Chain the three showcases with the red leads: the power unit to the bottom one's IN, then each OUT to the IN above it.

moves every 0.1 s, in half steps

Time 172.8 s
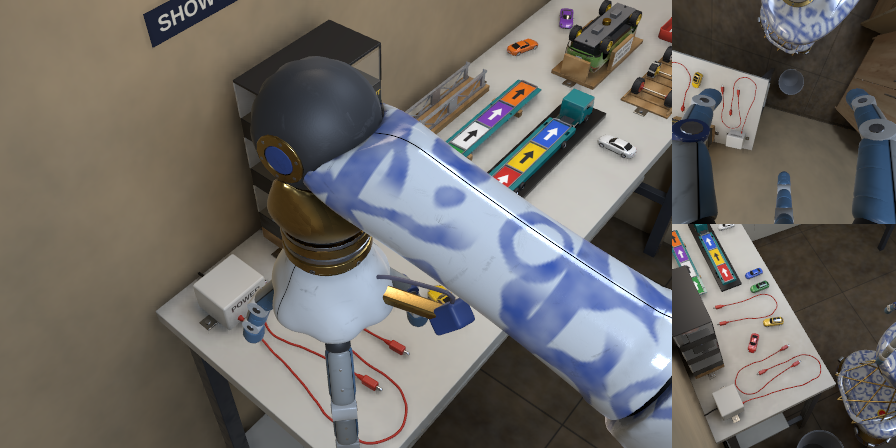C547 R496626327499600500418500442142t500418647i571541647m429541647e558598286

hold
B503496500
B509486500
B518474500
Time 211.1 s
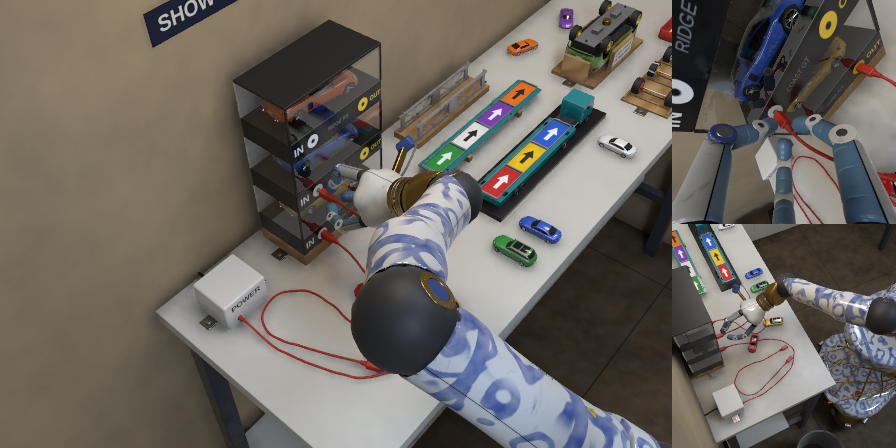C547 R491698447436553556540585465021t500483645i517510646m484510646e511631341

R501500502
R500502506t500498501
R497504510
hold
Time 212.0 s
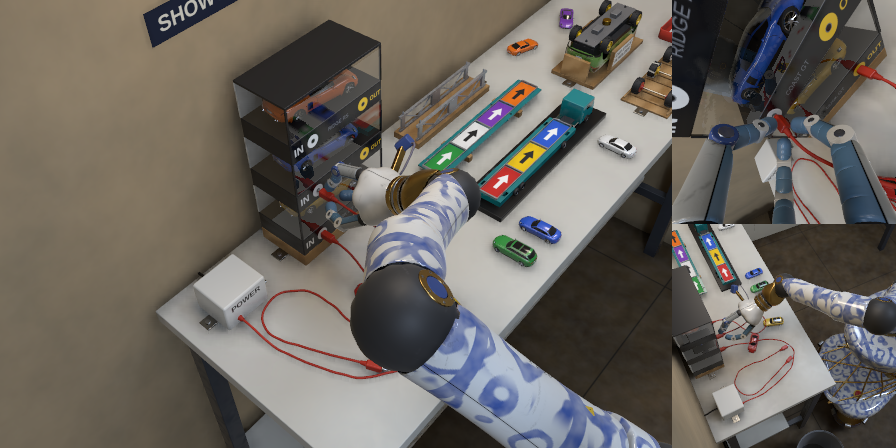C547 R490699448436553556540585465018t500483646i515509646m485509646e511632342

Rt500504500i496498500m504498500
Rt500504500i496498500
Rt500504500i496498500m504498500
Rt500504500i496498500m504498500
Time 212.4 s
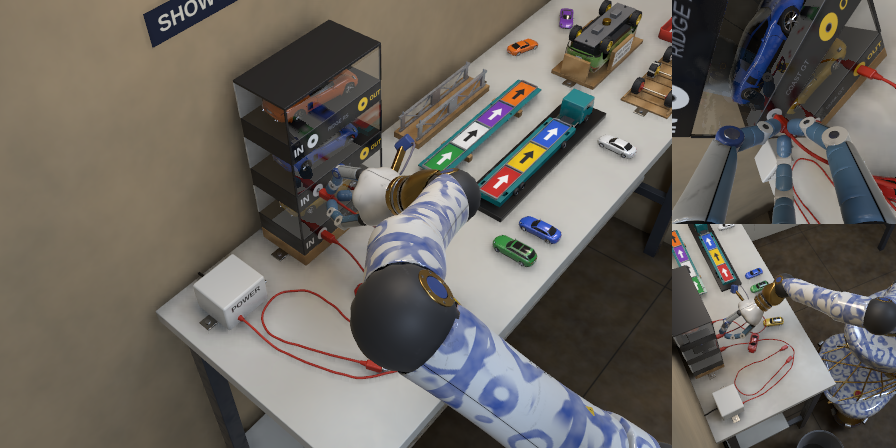C547 R490699448436553556540585465009t500488646i511506646m488507646e511632342

Rt500504500i496497500m504498500
Rt500504500i496497500m499500500
Rt500504500i501500500m499500500
Rt500504500i501501499
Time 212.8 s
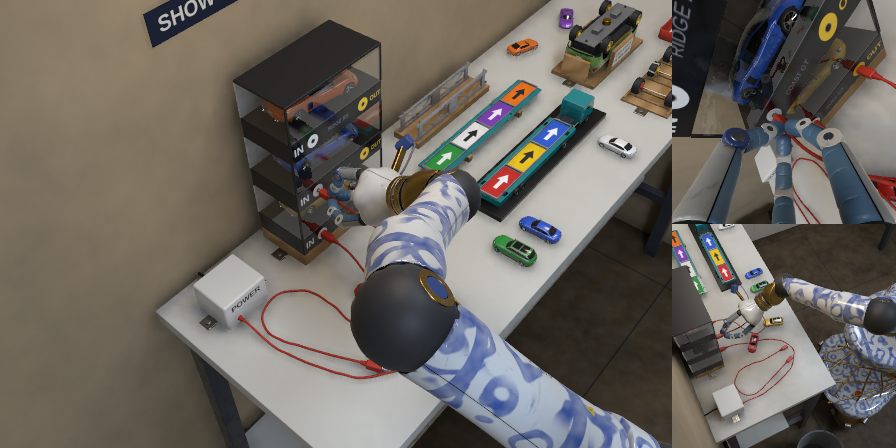C547 R491699448436553556540585465004t500492646i508505647m488506647e511632342

Rt500504498i492496496m508495496
R496498501t500510494i483490490m517490490
R494494500t500505496i488493494m511494494
R491494503t500501498i492496496m508496496
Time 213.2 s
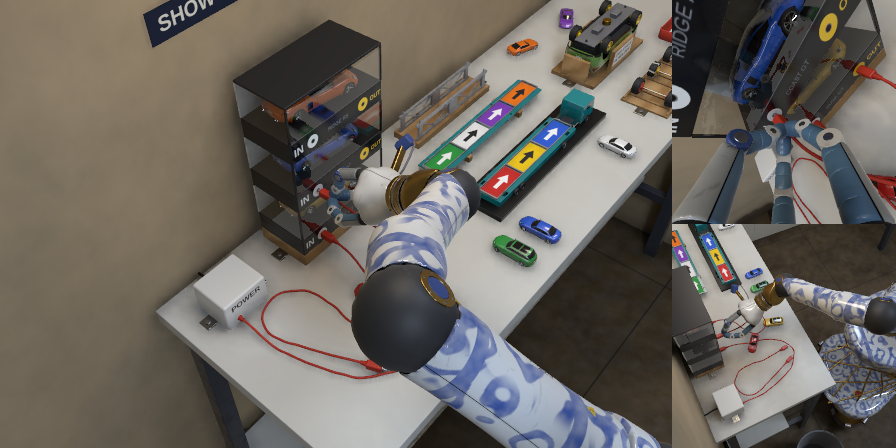C547 R491698448437553556540585465000t500497645i507504646m491505646e511631342

R486496509t500501499
R485498512
R481498513
R479500514
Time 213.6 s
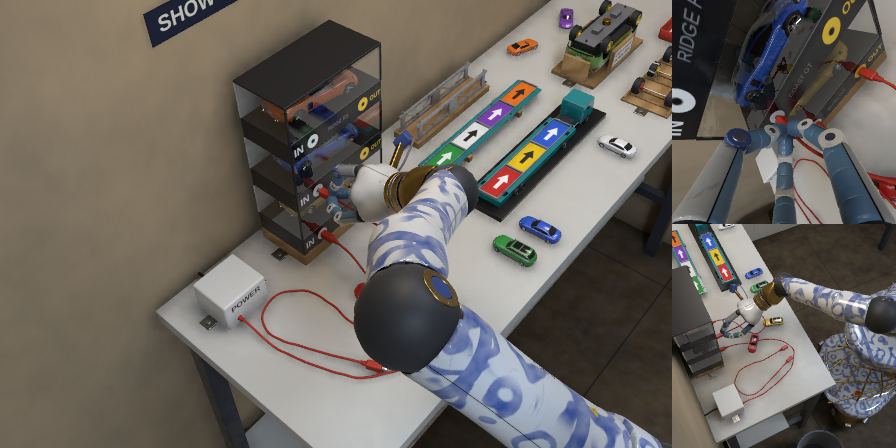C547 R490697449437554556541584465002t500496644i509507647m490508646e511631342

R477500514
Rm508493496
R480502509
hold
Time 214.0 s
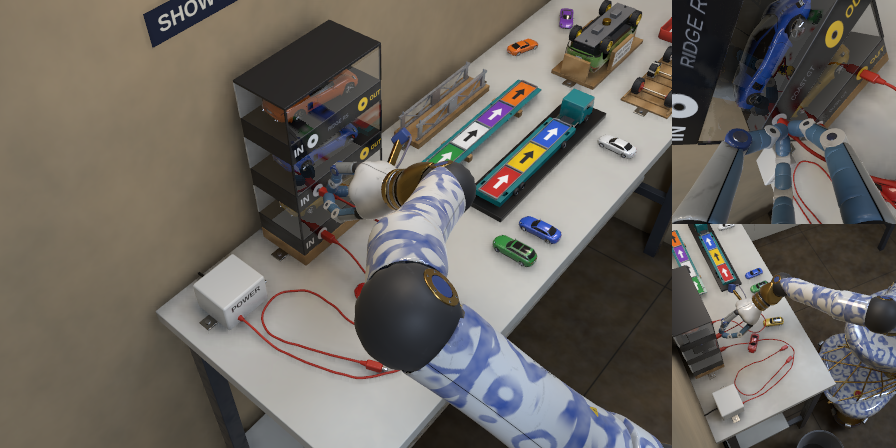C547 R489697450437554556540584465003t500497644i509508647m489505646e511631342

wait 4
R479504507
hold
R477504506
hold
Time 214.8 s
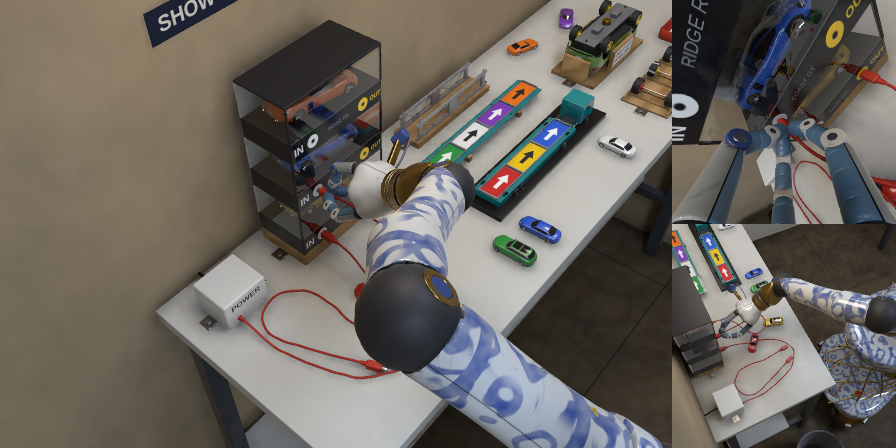C547 R489697450438554557540584465003t500497644i510509647m489505646e511631342

hold
R476504504
R473502503
hold
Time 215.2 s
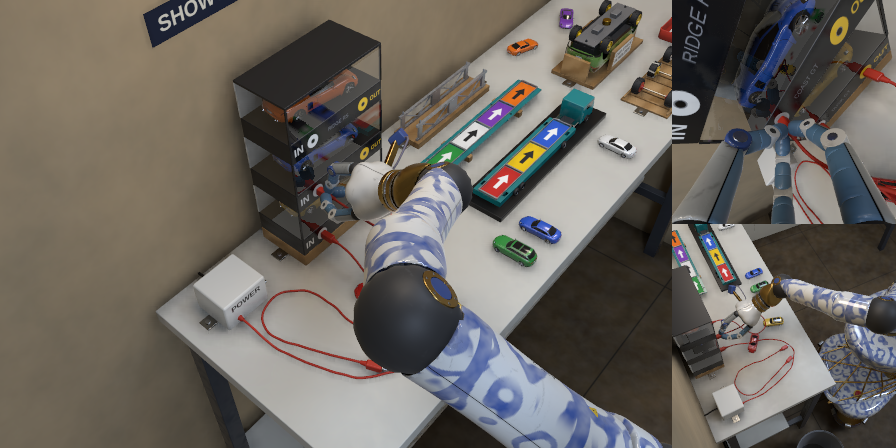C547 R488697450438554557540584465003t500497644i509509647m489505647e511631341

R483500506t500498501i493492497m506498498
R484502508t500501500i490491495m509496496
R486502507t500501500
R485504505
